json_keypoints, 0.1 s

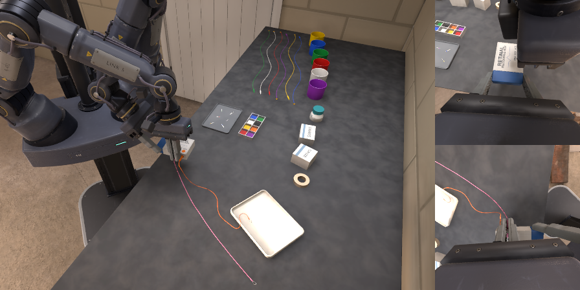R 382 194 101, 22 -3 -97, -69 -72 -14, 4. L 305 178 100, 49 52 -70, 73 -68 0, 65. Camera 962 63 728, -64 29 -71, 42 91 0
{"right": {"points": [355.5, 197.1, 217.8, 390.5, 202.2, 102.5, 374.3, 185.3, 99.3]}, "left": {"points": [246.5, 115.9, 184.0, 335.7, 149.1, 99.7, 274.0, 206.8, 99.4]}}

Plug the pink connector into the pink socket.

{"right": {"points": [353.6, 199.3, 218.0, 387.5, 202.9, 102.5, 373.7, 188.5, 99.8]}, "left": {"points": [246.6, 116.0, 184.0, 332.2, 152.9, 99.7, 277.3, 204.0, 99.6]}}
